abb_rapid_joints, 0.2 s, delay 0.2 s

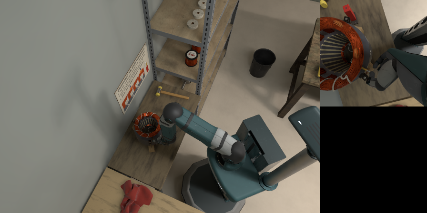R joints 49 62 120 -23 145, 370 -341 916, 75 -33 -57, -60 0 -80, 6, tips 18 32 106, 18 62 108, 6 44 74. Torso joints 867. Base. Camera 444 246 2517, -11 -46 -88, -94 35 -6
MoveAbsJ [48.6,61.8,120.0,-22.9,145.3], vmax, fine, tool0;
g_MoveTo 6.3;
Set_thumb [17.8,31.7,106.4];
Set_index [17.7,62.3,108.3];
Set_middle [6.1,43.6,73.9];
Set_torso [866.8];
Set_base [0.0,0.0,0.0];

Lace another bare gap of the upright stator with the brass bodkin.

MoveAbsJ [48.4,63.8,116.6,-21.7,145.7], vmax, fine, tool0;
g_MoveTo 6.4;
Set_thumb [17.9,31.6,106.4];
Set_index [17.5,62.4,108.2];
Set_middle [5.7,43.5,73.9];
